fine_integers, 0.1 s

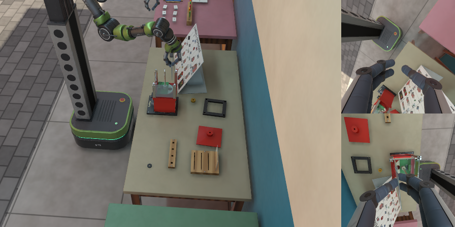R 624 -420 377, -7 1 -100, -100 -5 7, 0, tips 0 -7 144, 12 7 146, -12 7 146. L 427 216 337, -20 -17 -96, 84 47 -26, 14, tips 0 16 145, 12 -15 146, -12 -15 146. Base. Camera 741 -1852 1538, -6 67 -74, 100 9 0
62376,-41968,37748,22479,-21367,-865,0,0,-656,14418,1151,673,14601,-1152,691,14595,42671,21569,33750,-15226,-26247,3859,1413,0,1591,14506,1151,-1520,14636,-1152,-1544,14606,0,0,0

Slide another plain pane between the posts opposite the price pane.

62534,-42219,37572,22491,-21375,-921,0,0,2062,12791,1151,-1817,13200,-1152,-1797,13196,42824,21328,33741,-15211,-26230,3821,1384,0,1665,14503,1152,-1554,14633,-1151,-1475,14606,0,0,0
